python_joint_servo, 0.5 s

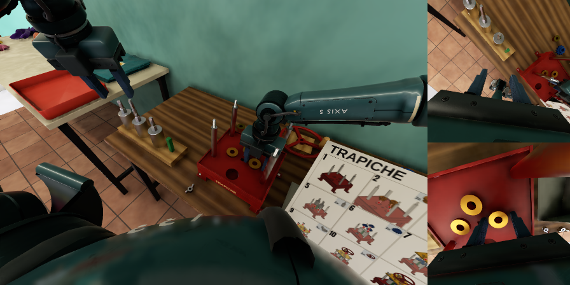R joints 103 11 -115 94 -78 67 -86, 425 -2 120, -1 -1 -100, -26 -96 1, 50. L joints 125 81 -88 128 -77 108 -111, 333 341 353, 25 8 -96, 35 -94 1, 49. Torso joints 327. Base. Head 19 47. Camera 104 26 534, 64 23 -74, 33 -94 0
right.servo_j([1.791, 0.185, -2.008, 1.646, -1.360, 1.177, -1.507])
right.gripper.move(0.050)
left.servo_j([2.176, 1.408, -1.536, 2.236, -1.341, 1.892, -1.944])
left.gripper.move(0.049)
torso.move(0.327)
base.move(0.000, 0.000, 0.000)
head.move(0.340, 0.828)

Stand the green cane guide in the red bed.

right.servo_j([1.953, 0.319, -1.950, 1.786, -1.269, 1.276, -1.516])
left.servo_j([1.982, 1.353, -1.652, 2.156, -1.466, 1.715, -1.609])
left.gripper.move(0.040)
